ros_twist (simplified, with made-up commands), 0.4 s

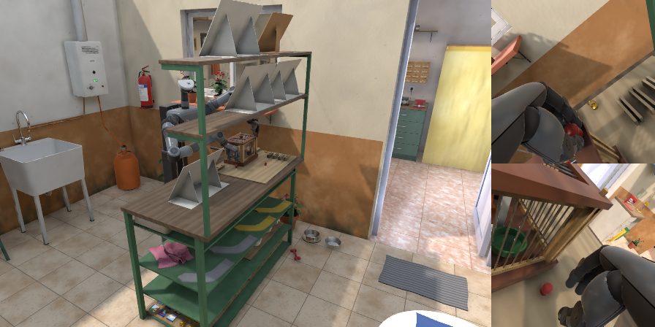R 520 -28 996, 0 0 -100, 85 53 0, 28, tips 17 25 123, 26 70 125, 6 70 124, -13 40 67. L 541 283 1121, 1 0 -100, 5 -100 0, 7, tips 17 -36 122, 25 -61 124, 6 -59 123, -14 -43 56. Base. Camera 1816 -1953 1857, -49 80 -36, 85 52 0

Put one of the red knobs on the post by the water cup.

right_twist: {linear: {x: 0.000, y: 0.000, z: 0.000}, angular: {x: 0.00, y: 0.00, z: 0.00}}
right_gripper: {position: 0.028}
right_thumb: {thumb_x: 0.000, thumb_y: 0.000, thumb_z: 0.000}
right_index: {index_x: 0.000, index_y: 0.000, index_z: 0.000}
right_middle: {middle_x: 0.000, middle_y: 0.000, middle_z: 0.000}
right_ring: {ring_x: 0.000, ring_y: 0.000, ring_z: 0.000}
left_twist: {linear: {x: 0.003, y: -0.002, z: -0.002}, angular: {x: 0.00, y: -0.01, z: 0.00}}
left_gripper: {position: 0.000}
left_thumb: {thumb_x: -0.001, thumb_y: -0.003, thumb_z: -0.001}
left_index: {index_x: 0.000, index_y: 0.000, index_z: 0.000}
left_middle: {middle_x: 0.000, middle_y: 0.000, middle_z: 0.000}
left_ring: {ring_x: 0.000, ring_y: 0.000, ring_z: 0.000}
cmd_vel: {linear: {x: 0.000, y: 0.000}, angular: {z: 0.000}}
